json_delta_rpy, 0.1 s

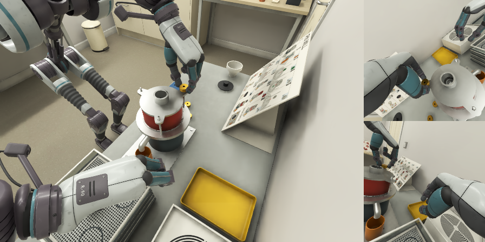R 857 -357 180, 15 46 -87, 69 58 43, 15, tips 21 40 153, 30 76 154, 6 75 154. L 785 -93 223, 2 0 -100, -98 17 -1, 9, tips 21 -38 153, 23 -79 155, 9 -55 79. Base. Camera 978 -442 540, -31 55 -77, 86 50 1

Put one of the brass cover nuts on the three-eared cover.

{"left": {"rotation": {"roll": 0.0, "pitch": 0.0, "yaw": -0.3}, "grip": 0.00, "thumb": {"thumb_x": 0.2, "thumb_y": 1.2, "thumb_z": 0.5}}}
